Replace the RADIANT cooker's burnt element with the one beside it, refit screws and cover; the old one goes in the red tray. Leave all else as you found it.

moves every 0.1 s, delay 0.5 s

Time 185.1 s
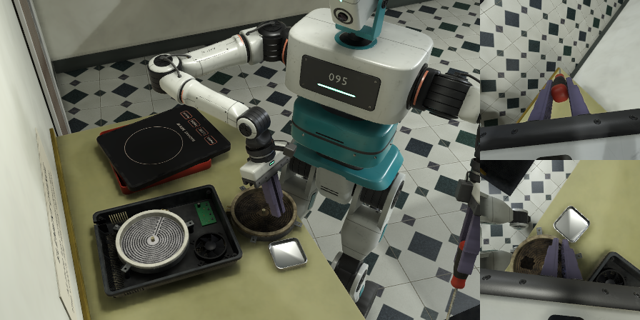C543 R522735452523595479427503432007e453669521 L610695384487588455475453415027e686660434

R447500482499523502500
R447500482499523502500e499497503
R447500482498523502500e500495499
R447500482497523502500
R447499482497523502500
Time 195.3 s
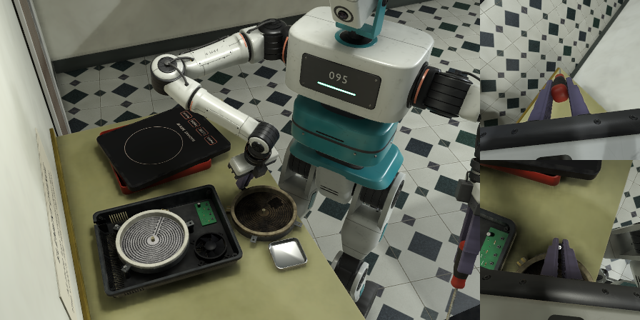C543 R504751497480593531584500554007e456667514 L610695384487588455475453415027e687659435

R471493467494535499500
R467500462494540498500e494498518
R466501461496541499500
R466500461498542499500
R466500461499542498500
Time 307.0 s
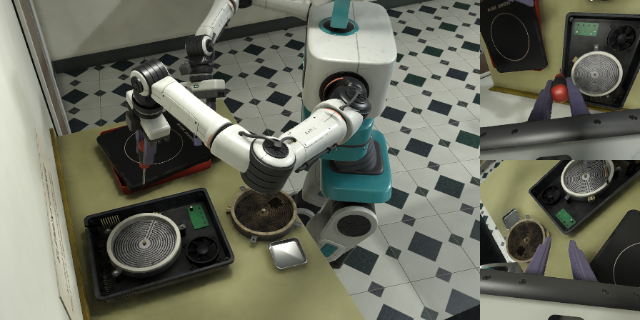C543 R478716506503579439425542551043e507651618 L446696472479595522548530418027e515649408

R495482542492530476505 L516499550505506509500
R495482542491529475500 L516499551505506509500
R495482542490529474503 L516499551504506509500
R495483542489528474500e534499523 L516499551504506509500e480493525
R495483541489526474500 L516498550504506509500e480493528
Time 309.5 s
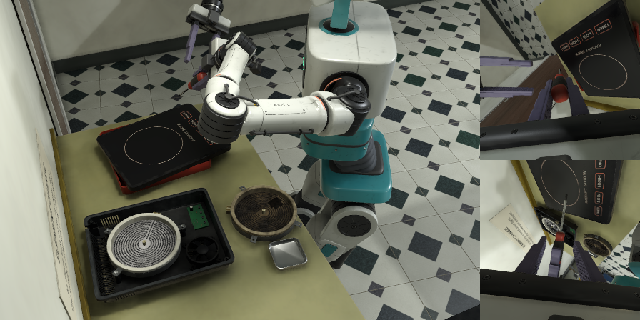C543 R469693561479555419586550512056e546649657 L470695547452571552500559419027e493644437

R498506492
hold
hold
R500499500
hold
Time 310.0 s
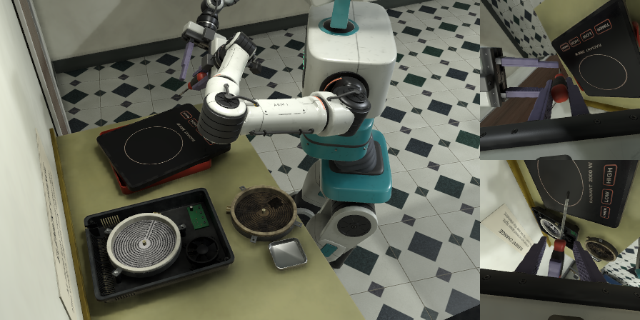C543 R466701550479555419586550512056e537650653 L470695546452571552500559419027e493644437

hold
R500500500500500500460
R500500500500500500460
R500500500500500500460
R500500500500500500460
R500500500500500500474
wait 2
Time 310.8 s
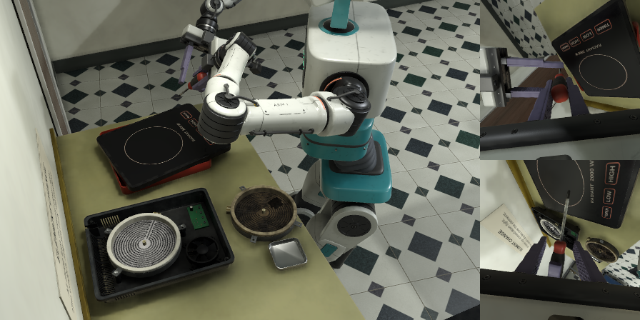C543 R466702549479555419586550512056e536650652 L470695547452571552500559419027e493644437

hold
hold
hold
L501500500500500500520
hold
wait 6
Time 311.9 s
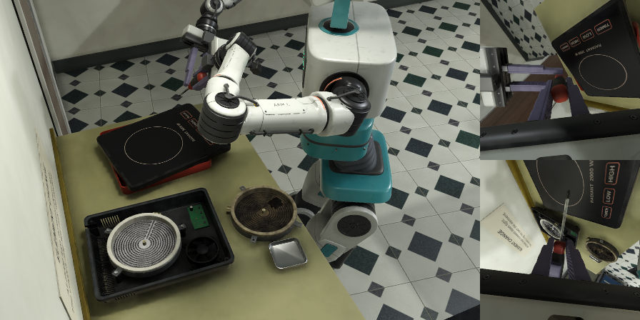C543 R466702549479555419586550512025e536650652 L470695546452571552500559419027e493644437

L503494496
L508487490
L516477483
L520472479
L517476483
L512484489
L505492494
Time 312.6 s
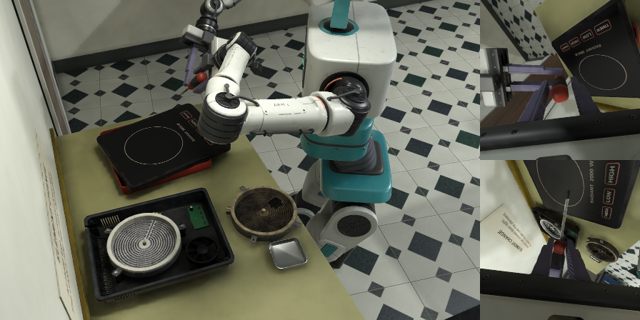C543 R466702549479555419586550512025e536650652 L471694545452571552500559419047e495643435

hold
L500500500
hold
hold
hold
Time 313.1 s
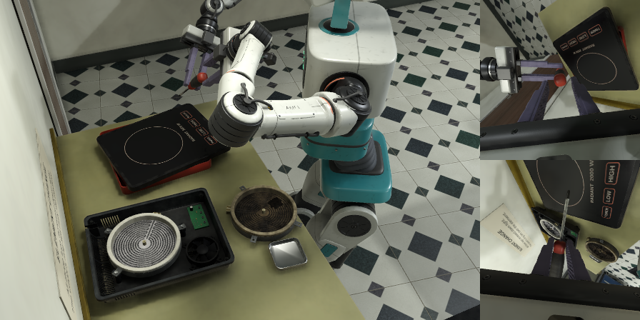C543 R466702549479555419586550512025e536650652 L479682537451570552500559419047e501638427

R502502509502502498500 L498500499
R504505519504504495500 L495500496
R507509532507507491500 L491500492
R510512542509510488500 L486500488
R511514549511512487500 L480501484e510507483
R512515552512513487500e523494509 L477501482
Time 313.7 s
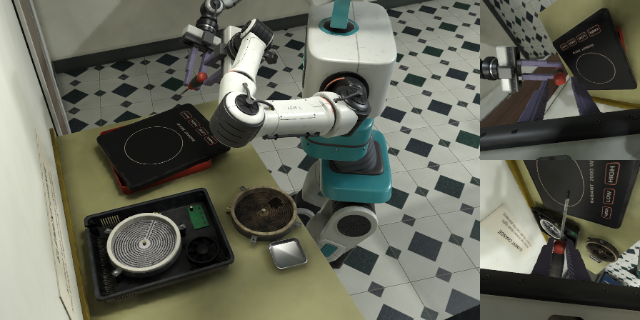C543 R466702551478557420586549511025e537650653 L479682536452571552500559419047e501638427

R512515553512514487500e523502510 L476501480
R512515554512514487500e521509510 L476501479
R512515554512515488500e520510509 L479501477500500500500
R512515554513516489500e518507507 L482500475
R513514554513516490500e519509507 L488501472
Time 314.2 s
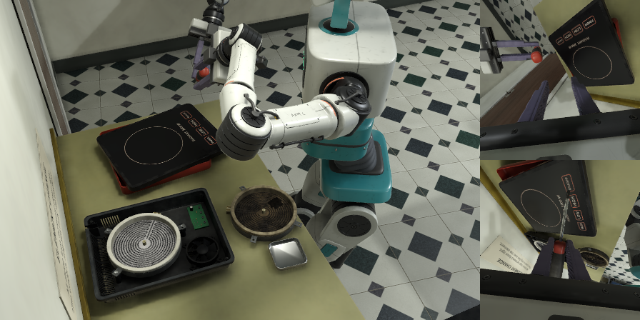C543 R472709574478573436596529500025e549645657 L470682529452571552500559419047e505642420

R512513555513516491500e517510506 L495501470
R512514555512517492500 L503501469
R512513555513518493500 L509501470
R513513554513518494500 L513501472
R513512554513518495500 L515501473
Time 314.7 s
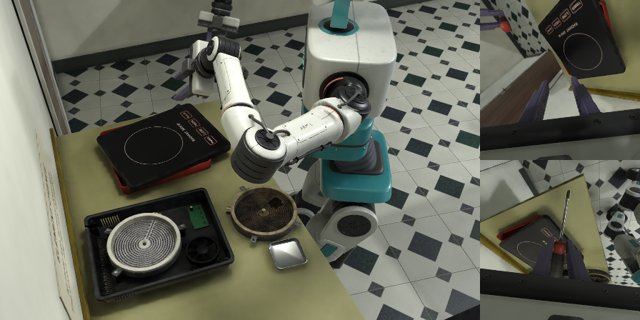C543 R479717603480589460596510475025e560650662 L460683516452571552500559419047e513648410

R513513555513518495500 L517501474
R512512555513518496500 L518501475
R512512553513517497500 L515500479
R511510549512516498500 L511500483
R509507537509512499500 L508501488
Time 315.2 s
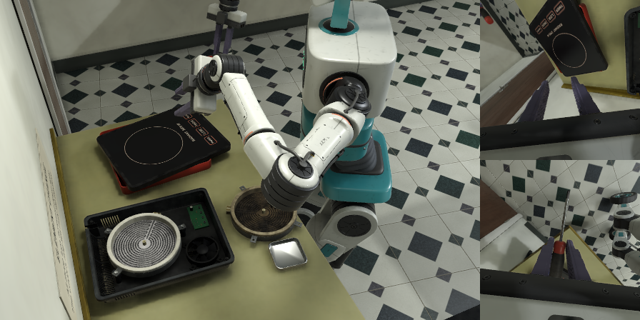C543 R486724633483598487584508447025e569655664 L464683500452570552499559419047e528654399

R506505524506508500500 L505501493
R503502512504504500500 L502500497
L500500499
hold
hold
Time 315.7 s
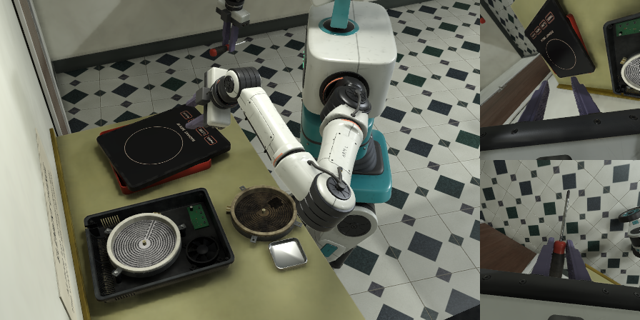C543 R493730659488599512565517426025e574659665 L472684489452570552499559419047e542659393

hold
hold
B500500502
B500500509
B500500518
B500500528
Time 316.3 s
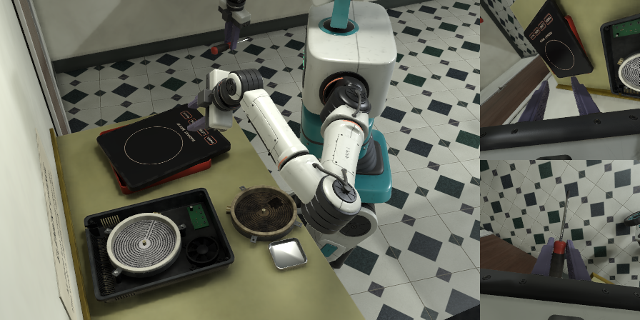C543 R493730662489598516563520425025e575659665 L472684489452571552500559419047e543659393

R499500499 L500500499 B500500537
L501500499 B500500545
B500500552
R499499500 B500500559
L500500499 B500500566
B500500571
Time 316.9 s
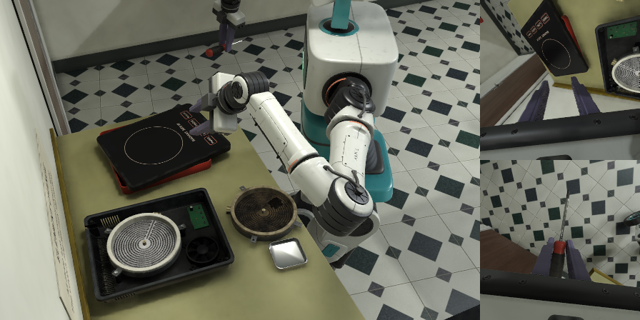C543 R485730656488598515568520429025e563659664 L475684481449571549505559419047e554659390

R500500499 B500500575
B500500577
B500500579
B500500580
B500500579
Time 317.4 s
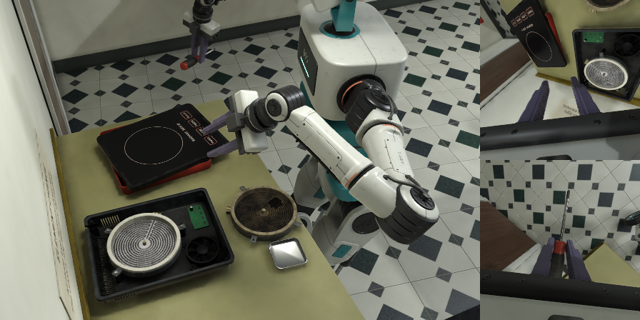C543 R458730631485598512582520446025e531659656 L488684458439571536523559422047e587659387

B500500577
B500500574
B500500570
B500500565
B500500560
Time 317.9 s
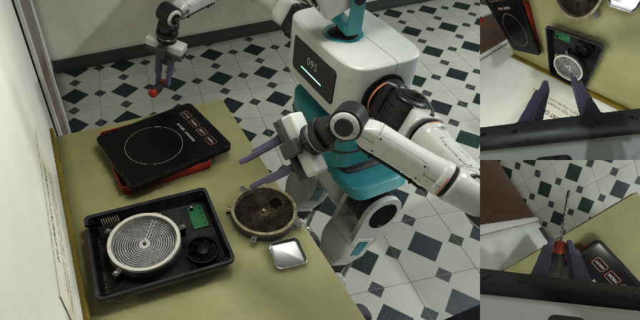C543 R432730589482598507594520473025e494659634 L512684433431571516545559433047e628659395

R500499501 B500500553
B500500544
B500500536
R500500501 L499500501 B500500527
B500500518
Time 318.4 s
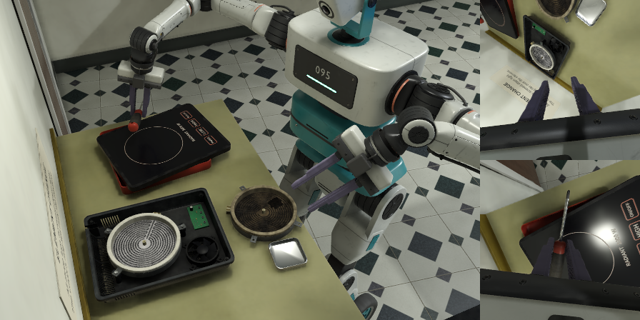C543 R421730546480598502598520499025e469659608 L540684418429571497561559447047e661659412

R500500502 L499500500 B500500509
L499500500
hold
hold
hold
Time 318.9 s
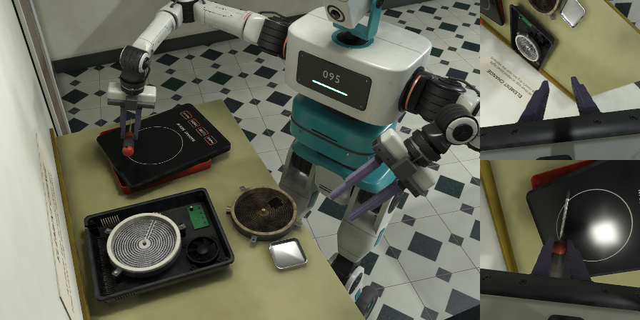C543 R419730523480598499597520513025e460659593 L555684413430571487568559457047e674659422

R493501500
R484501500
R471502500
R460503500
R454504500
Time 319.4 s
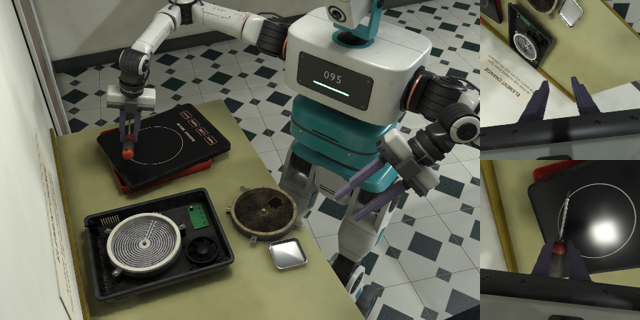C543 R419730522480598499597520514025e460660593 L556684413431571486569559457047e675659422

R451504501
R450504501
R452507500
R462519499
R473532500
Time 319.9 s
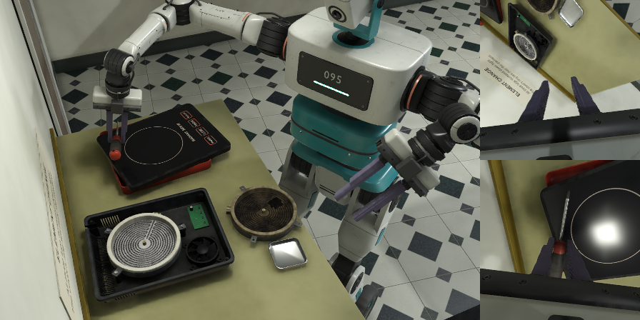C543 R405732522481598499597519514025e456657585 L556684413431571486569559457047e675659422

R486539501e496510481
R496539500e499511490
R500531500e500511495
R501521500
R500514500
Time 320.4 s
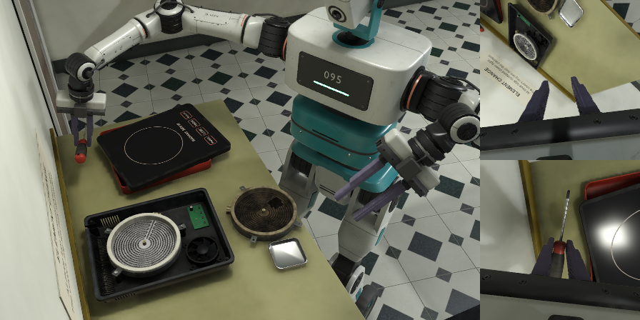C543 R381739523481598499597519514025e451658569 L556684413431571486569559457047e675659422

R500511500
R500506500
hold
hold
hold
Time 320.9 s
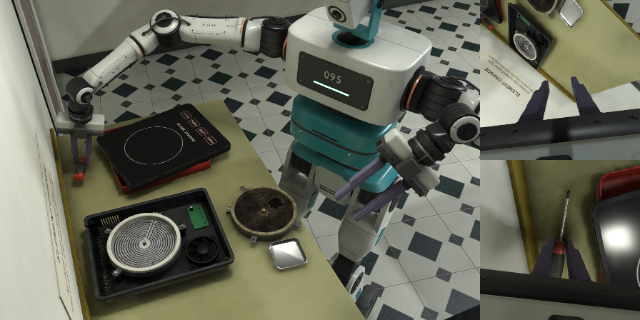C543 R379755523480598499597520514025e450663564 L556684413431571486569559457047e675659422

hold
R500500500500500500512
hold
hold
hold
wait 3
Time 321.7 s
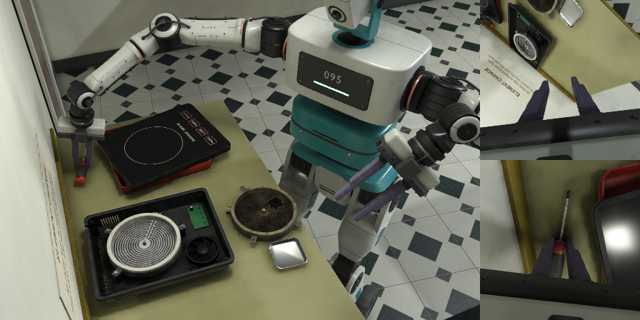C543 R379758523480598499597520514025e450664563 L556684413431571486569559457047e675659422

hold
R500492500 L497501500503496500503
R500482500 L493503501506492500506
R500467500 L490504502509489500500
R500456501 L487505502512485501513
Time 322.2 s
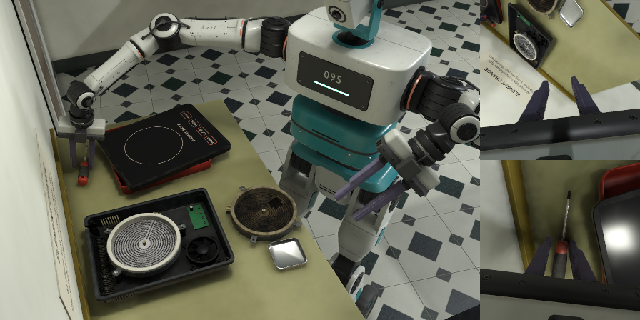C543 R379758523480598499597520514037e450664563 L556684413431571486569559457047e675659422

R500449500 L483506502516480501500
R500448500 L480508502519476501507
R500448500 L478509502520473502500
R501449499500499500505 L477509503520472502506
R507453494500493500500e503483504 L477509503519472502500e466487485
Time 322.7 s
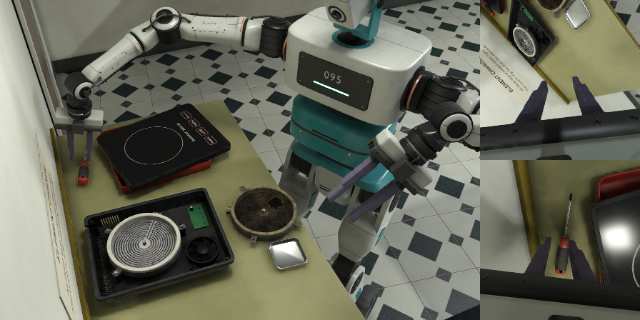C543 R379744523480598499597520514037e451659567 L552685413433572484574564478060e669657418

R515460488501484500516e504486506 L478508503519472503507
R524475480501473502500e504492512 L478508503518471503500
R531490474501465503526 L478509503518471503507
R535497471502461504500 L477509503517471504500
R536498470502460505511 L478508503516470504507
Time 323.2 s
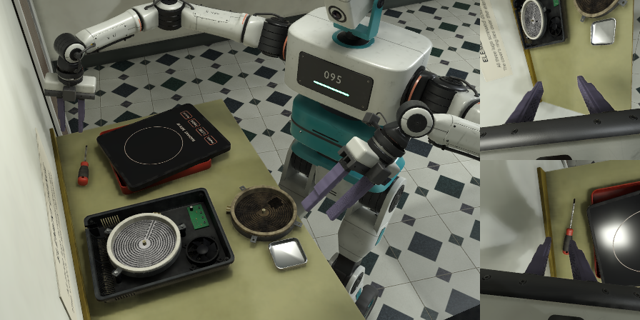C543 R380716522480598497596520518037e452650571 L540690415440578480568562538073e652651408

R536497470501461506500 L478508503516470504500
R535497471501461506512 L478508503516470504507
R535496470501461507500 L478509503515470505500
R536497470502462509511e501498502 L478509503514469505507
R536497470502462510500e501496501 L478508503514469505500
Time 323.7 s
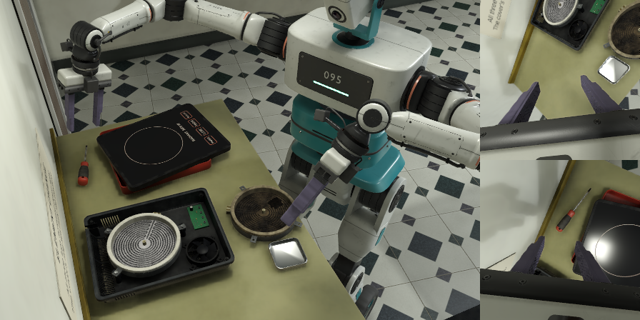C543 R397709508478597487564525573075e455649578 L528695417448582476530544585094e631647403

R535497471502462511511 L477508503513469506506
R535497471502462512500 L478508503512469506500e469500505
R535496471502463512508 L479508504511471505505e469500507
R532496473502466512500 L482507503509475505500e474500507
R528497476501471512504 L486506502507480504500e481503505
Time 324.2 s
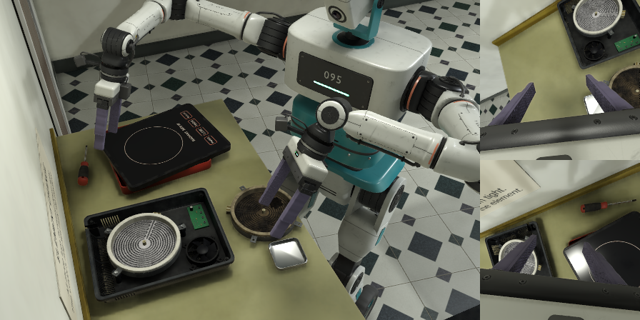C543 R416707491477594474493526596098e455649580 L515700419457586472473517595108e611647403

R521498483500479509500 L490504501505485503500
R513499490500487505500 L492502501504489503500
R506499495501494502500 L495501501502494502500
hold
hold
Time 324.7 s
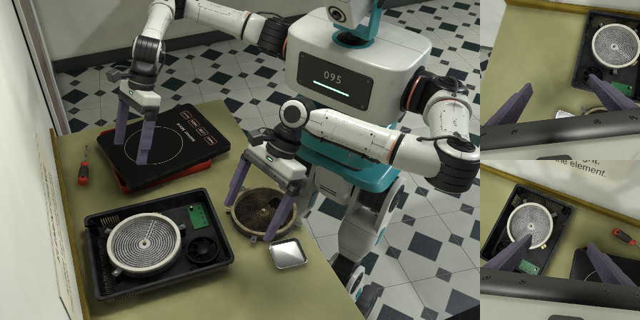C543 R434705476476589462431512571121e455647577 L505704420464588469429496571119e596648407

hold
hold
hold
B500500497
B499500488
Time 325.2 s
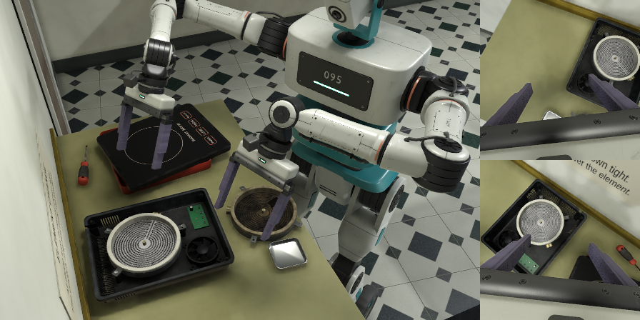C543 R438704473476589460422507562121e454647575 L503705421466588468422492562119e593648408

B498500474
R499500502 L499499501 B498500461
B497500450
L499500501 B497500440
R500500501 B496500433
B496500428
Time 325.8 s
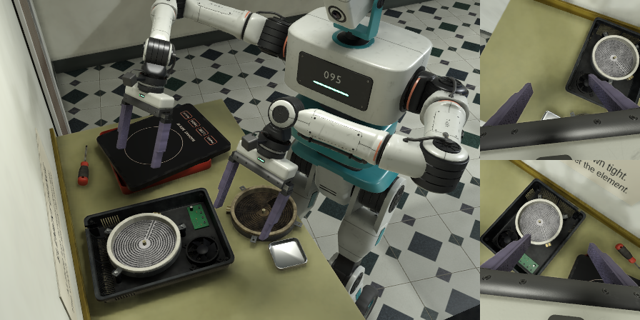C543 R437704477475589461424508564121e456647580 L500705423465588469424492565119e589648408

B496501426
B496501427
B496500430
B496500436
B497500444
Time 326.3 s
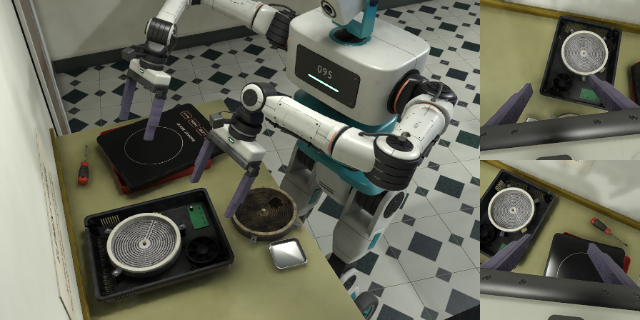C543 R430704512467589467440508579121e474647610 L481705445459588478440492580119e562648411

B497500454
R500500499 B498500465
R500500499 L500500499 B499500478
R500500498500500500500
L500500498
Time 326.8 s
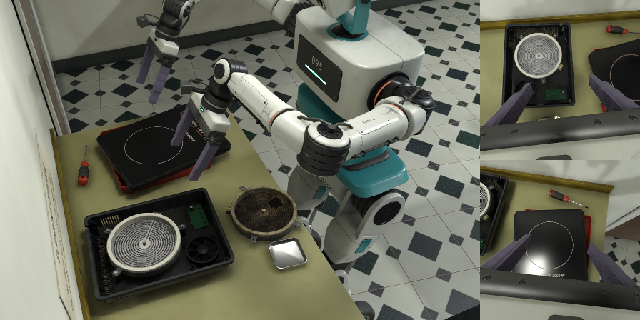C543 R433705554460588476463508592121e501647636 L464705476455588489463492593119e535648421

hold
R500500500
hold
hold
hold
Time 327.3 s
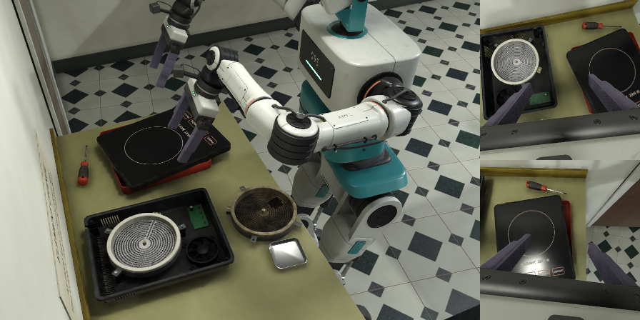C543 R437704567458588480471508595121e509647642 L461705487454588493472492596119e528648425

R500506500 L500506500
R500512500 L500512500
R500515500 L500515500
R500513500 L500514500
R500508500 L500508500
hold
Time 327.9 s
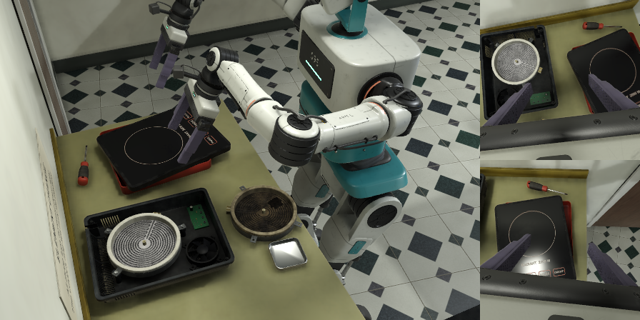C543 R437705567458588480471508595121e509647642 L461705487453588493472492596119e528649425

hold
hold
hold
hold
hold
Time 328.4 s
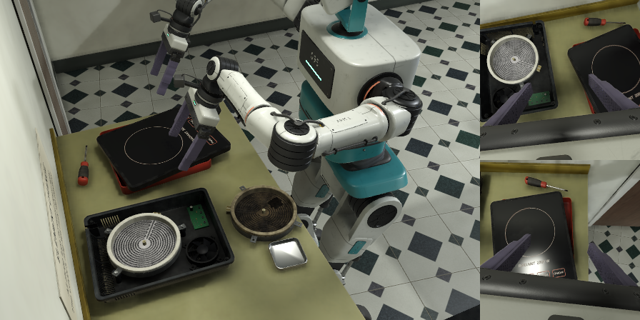C543 R437711567458588480471508595121e508649642 L461711487454588493472492596119e527652425

hold
R499503499500498500500 L499503506501499500500
R497508498499496498500 L498508513502498500500
R495516497498493496500 L496516523504496499500
R493522494498490495500 L494523531506495499500
R490528492497487493500 L494527537507495499500
R489532490496484492500 L493527539507494500500
R489533490495483493500 L493527540508494499500
R491532492495485494500 L493527539508495499500
R494529493497489496500 L494527533506496500500
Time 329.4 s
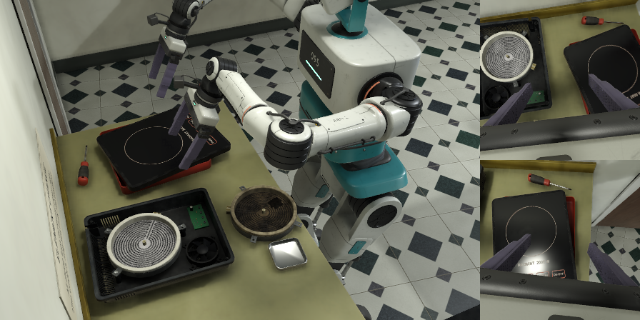C543 R435716566463590475464511593121e506651641 L460716494455589496467488594119e523656431

R497526495498493498500e490508489 L495527526504496500500
R499522496 L496525516503498500500
R501518497500499500500 L498522508
R502515498 L499518504501500500500
R501511498 L499514502
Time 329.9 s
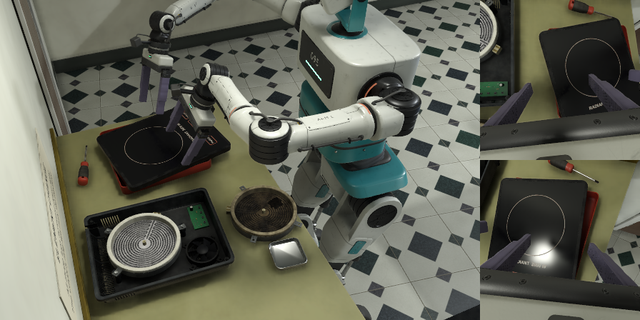C543 R430733561485591461442524578121e497657633 L456731515457590503457477587119e517667447

L499508501
R500501500
hold
hold
R502501496499500500500 L498500502
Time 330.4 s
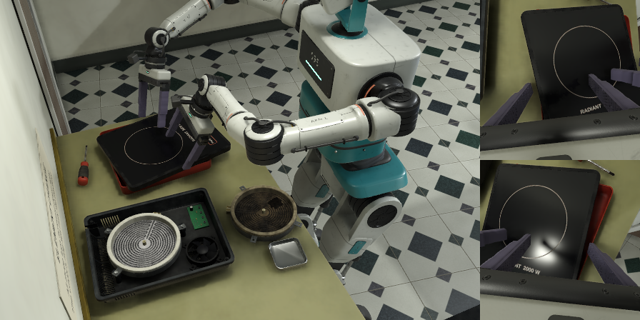C543 R430744559488590459439526575121e495660630 L455743522457590505454474585119e516673452

R505502493499499500500 L496501505
R508502491 L497500508
R509501490500499500500 L497499510500501500500
R511500486499498499500 L496498513
R514499482498497498500 L495497516
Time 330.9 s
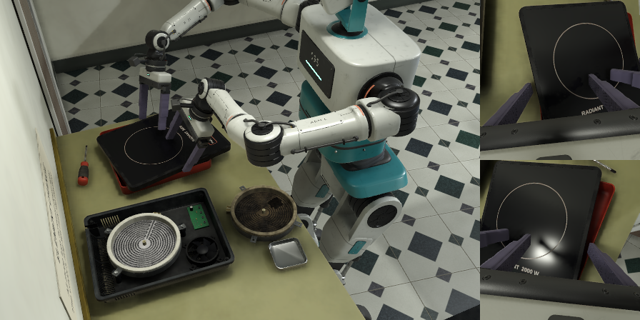C543 R430745558488590458439526575121e495660630 L454744522457590505455474585119e516674452

R516499479498496498500 L494496519503503502500
R518499477497495497500 L493495522504504503497
R517498477 L493494523
Le500498501
hold
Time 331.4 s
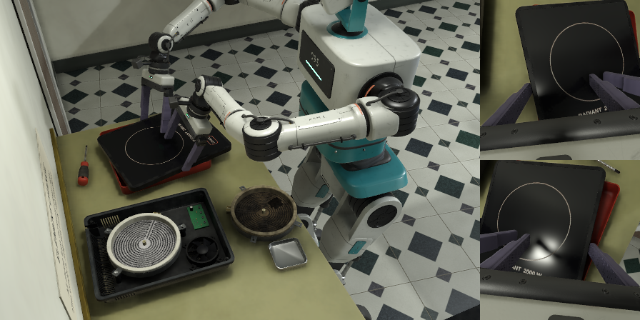C543 R432745557486591461439523576126e495660630 L454745524460592500453479585123e515674457

hold
hold
L492493522508505506504
hold
hold
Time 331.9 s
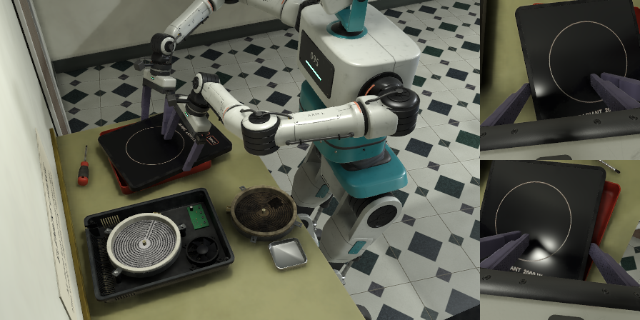C543 R432745556484592463439520576127e495659630 L454746524462592497451482586127e515673460

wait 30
R518495476 L492488523
R520490474493494495500 L492484525508505506500
R519486474 L492480525509505506490
R519484475 L491478525
R518480475 L491474524
R518478475 L491472524
R518481475 L491475524
R519487475 L491481524509506507496
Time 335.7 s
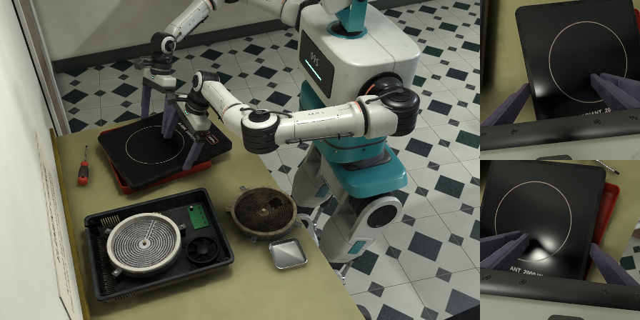C543 R433743556484592464439519577128e495657630 L454744524462592497451483585128e514671460

R519493475 L491487524
hold
R519498475493493495500 L491492525
hold
hold
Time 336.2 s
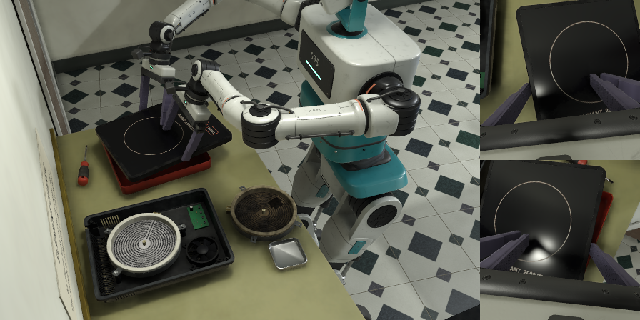C543 R432734556483592464439519577128e496655631 L454735524462592497451483585125e514667459

R518498475
hold
hold
hold
hold
